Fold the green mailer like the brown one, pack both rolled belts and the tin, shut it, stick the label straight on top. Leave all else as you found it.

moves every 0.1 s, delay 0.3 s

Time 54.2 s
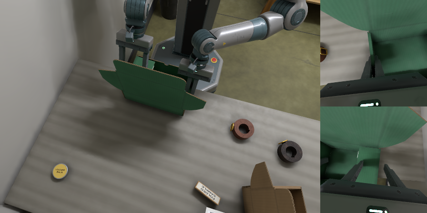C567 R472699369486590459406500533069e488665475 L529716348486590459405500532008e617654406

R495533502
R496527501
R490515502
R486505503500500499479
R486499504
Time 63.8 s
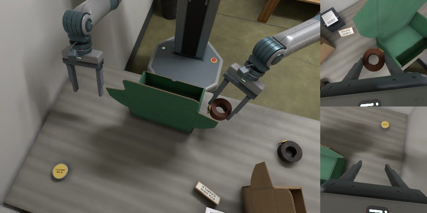C567 R428692344491589455402500519090e459656453 L552692327462584461429500570076e653633396

L436497529503484499500
L437498529504485498500
R501499501 L437498530504487497500e418514505
L438500530504487497500e420508506
L445505528504489497500
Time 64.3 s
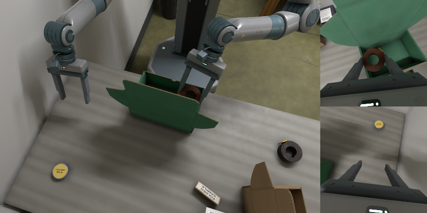C567 R416697340493589456402501518090e451652448 L524690339472585455413498549076e624649400

L455514523504491497500
L473529515503495498500
L489542508
L500552503
L502553501
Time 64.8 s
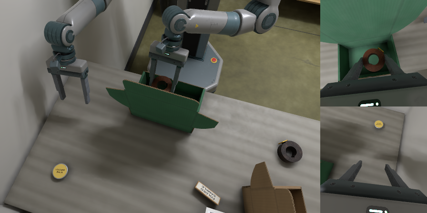C567 R416697340493589455402501518090e451652448 L499693350485589456406500533076e591653404

L502545501e501503507
L501533501e500502504
L501518501e500500501
L502508501500500500515e499500500
hold
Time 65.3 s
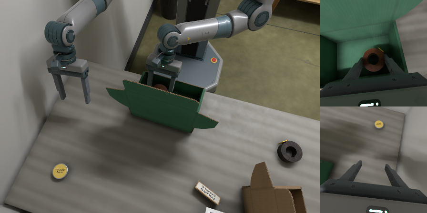C567 R416697340492589456402501518090e451652448 L498714351485589457405500532076e587656410

hold
hold
L501495501
L501476501
L501454500
L501438500
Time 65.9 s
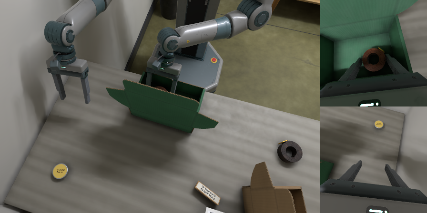C567 R416697340493589455402501518090e451652448 L498718351485589457405500532091e588656410

L505436501500500500505e499492484
L523450504500499500500e516496488
L545468507500499500507
L564483509
L572488511500499500506
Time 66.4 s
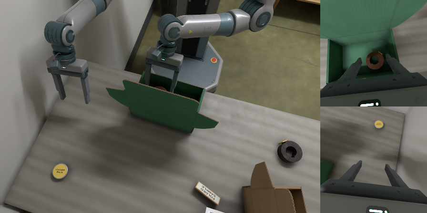C567 R416697340493589455402501518090e451652448 L498700352485589457405500533096e588654407

L575490511
L575491511500499499507e568497510
L575492512500499499500e570492511
L575492511e571488512
L574491512500499500500e572483515
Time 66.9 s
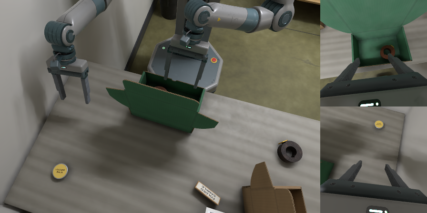C567 R417697340493589455402501518090e451652448 L523689355485589457405499532109e610656409

L574491511
L574490512500498500500
L570491511
L548493508
L524496504500500499500
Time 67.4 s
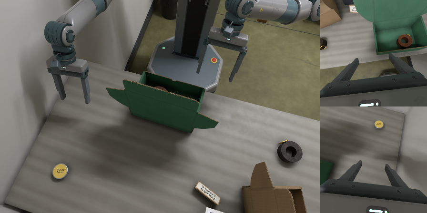C567 R416697340493589455402501518090e451652448 L555686360485589456405499531116e642650416

hold
hold
hold
hold
B506502500
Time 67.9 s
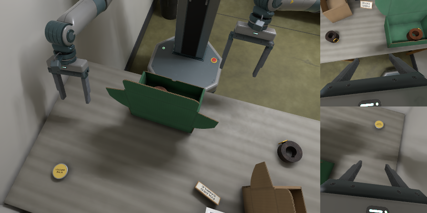C567 R417697340492589455402501518090e451652448 L574683363486589456404500530116e661641422

B516506500
B527510500
L500502496 B537514500
B546517500
B552519500
